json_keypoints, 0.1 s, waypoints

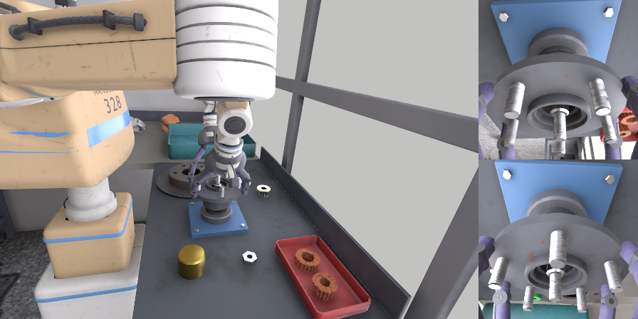R 344 -129 110, -1 37 -93, -100 -1 0, 113, tips 0 -65 147, 0 64 147. L 344 -53 109, 1 -37 -93, 100 1 0, 114, tips 0 65 147, 0 -66 147. Base. Camera 237 -662 427, 25 89 -38, 97 -24 8
{"right": {"points": [344.2, -173.9, 221.6, 409.8, -128.2, 110.2, 277.2, -129.7, 110.4], "thumb": [0.0, -65.3, 146.7], "index": [0.0, 64.0, 147.4]}, "left": {"points": [343.2, -8.6, 220.6, 411.0, -52.6, 109.4, 276.8, -54.2, 109.2], "thumb": [0.0, 64.8, 147.5], "index": [0.0, -66.0, 147.3]}, "base": [0.0, 0.0, 0.000]}

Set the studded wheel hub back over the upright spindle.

{"right": {"points": [344.0, -167.1, 213.0, 402.5, -120.3, 102.2, 284.5, -121.2, 102.4], "thumb": [0.0, -27.2, 146.9], "index": [0.0, 7.2, 142.4]}, "left": {"points": [343.5, -14.7, 213.7, 403.4, -61.5, 103.4, 284.4, -61.8, 103.2], "thumb": [0.0, 28.2, 148.2], "index": [0.0, -8.8, 143.4]}, "base": [0.0, 0.5, 0.000]}
